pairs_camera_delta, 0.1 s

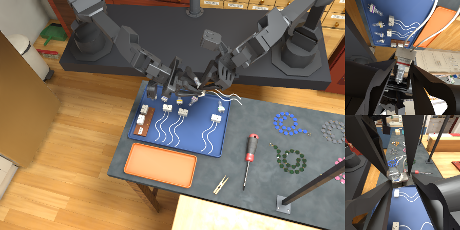R 79 -79 798, 87 42 24, -17 73 -66, 34. L 88 -94 779, -63 41 66, -22 73 -65, 27. Camera 1746, -7 -48 -87

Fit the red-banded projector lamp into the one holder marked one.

R: position x=+0 y=+0 z=+1 rotation rx=+0.1 ry=-0.1 rz=-0.1 grip=-10 | L: position x=+0 y=+0 z=+0 rotation rx=+0.1 ry=+0.1 rz=+0.0 grip=+10
